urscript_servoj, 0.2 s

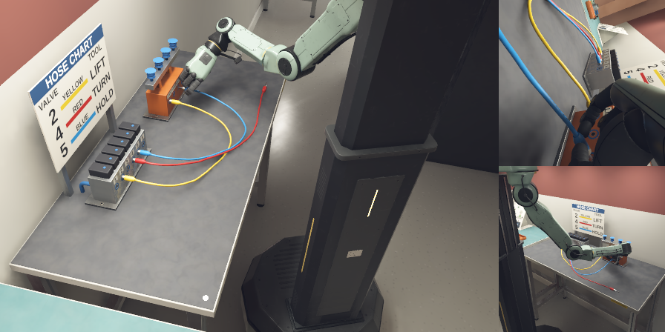R joints -30 28 63 56 -93 -134, 479 446 56, 12 57 -82, -91 40 14, 2, tips 24 40 129, 27 68 130, 8 54 76, -14 51 67. Torso joints 744. Base. Camera -890 510 976, 71 -16 -69, -18 -98 5
servoj([-0.5224, 0.4903, 1.0970, 0.9700, -1.6279, -2.3360])
rq_move(251)
set_thumb([0.024, 0.040, 0.129])
set_index([0.027, 0.068, 0.130])
set_middle([0.008, 0.054, 0.076])
set_ring([-0.014, 0.051, 0.067])
set_torso([0.744])
set_base([0.000, 0.000, 0.0000])

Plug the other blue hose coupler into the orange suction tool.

servoj([-0.5333, 0.5175, 1.0495, 0.9708, -1.6028, -2.3533])
rq_move(255)
set_thumb([0.027, 0.065, 0.115])
set_index([0.029, 0.047, 0.116])
set_base([0.000, 0.000, 0.0006])
